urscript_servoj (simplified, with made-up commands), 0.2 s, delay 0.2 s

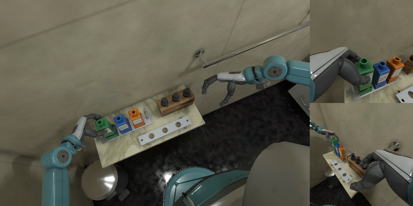R joints 32 70 -48 117 96 -36 16, 391 -189 185, -25 59 -77, 92 38 0, 67, tips 15 6 124, 21 88 125, 4 88 125. L joints 22 47 -21 93 78 -48 17, 509 259 138, -3 -63 -78, -100 5 -1, 40, tips 15 -17 124, 21 -73 125, 4 -73 125. Torso joints 374. Base. Camera 192 111 859, 39 -11 -92, -44 -90 -7
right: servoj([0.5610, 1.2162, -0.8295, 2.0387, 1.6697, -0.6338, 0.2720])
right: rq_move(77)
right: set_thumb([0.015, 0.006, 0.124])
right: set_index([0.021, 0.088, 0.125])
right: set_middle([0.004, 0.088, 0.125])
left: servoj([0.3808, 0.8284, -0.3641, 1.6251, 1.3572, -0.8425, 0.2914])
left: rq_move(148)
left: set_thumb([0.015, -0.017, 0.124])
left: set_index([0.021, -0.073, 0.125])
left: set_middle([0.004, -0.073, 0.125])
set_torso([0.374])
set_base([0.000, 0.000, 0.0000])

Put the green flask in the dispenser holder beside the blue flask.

left: servoj([0.3864, 0.8192, -0.3655, 1.6069, 1.3771, -0.8454, 0.2649])
left: rq_move(187)
left: set_thumb([0.017, -0.041, 0.119])
left: set_index([0.020, -0.058, 0.122])
left: set_middle([0.004, -0.065, 0.123])
set_base([0.000, 0.000, 0.0004])
